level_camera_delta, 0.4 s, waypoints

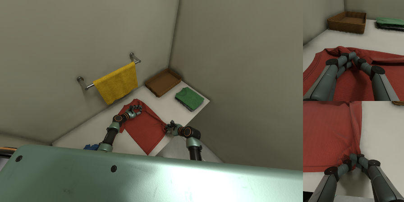R 123 760 250, -44 80 41, 67 -2 74, 0, tips 0 -1 145, 12 -2 146, -12 9 148. L -98 756 420, 57 44 70, 78 0 -63, 0, tips 0 7 147, 12 -2 147, -12 -6 148. Base. Head 5 57. Camera 790, 0 84 54, 100 0 0

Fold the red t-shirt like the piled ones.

R502497502519486487500t500513493i500491495m500484493 L498499499501499500500t500483492i500513494m500513494 B500500500
